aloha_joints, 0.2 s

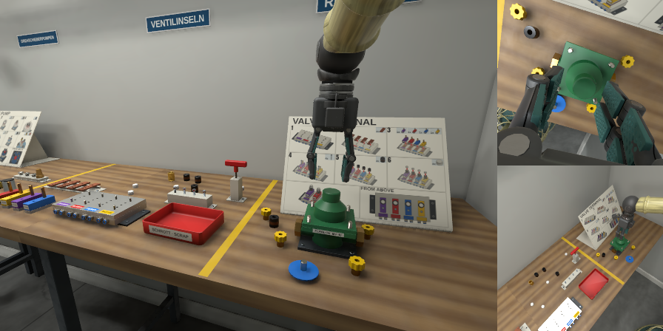R joints 145 10 25 79 -22 -72 9, 832 -125 174, 0 1 -100, 23 -97 -1, 52. Torso joints 417. Base. Camera 313 -227 321, 84 48 -26, 50 -87 -1
[2.526, 0.169, 0.429, 1.371, -0.385, -1.264, 0.165, 0.46, 0.417, 0.000, 0.000, 0.000]

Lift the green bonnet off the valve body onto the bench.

[2.521, 0.173, 0.401, 1.414, -0.385, -1.214, 0.201, 0.46, 0.417, 0.000, 0.000, 0.000]
